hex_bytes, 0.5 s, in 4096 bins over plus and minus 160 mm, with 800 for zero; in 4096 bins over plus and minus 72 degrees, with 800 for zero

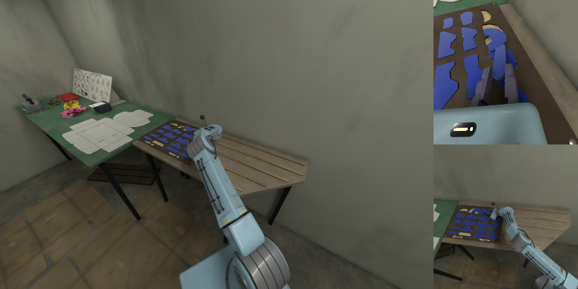R -132 558 894, -62 33 71, 71 -14 69, 23. Head -26 38. Camera 620, 0 62 79, 100 0 0

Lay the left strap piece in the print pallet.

8207FD85A83A80B7EAC2C800800
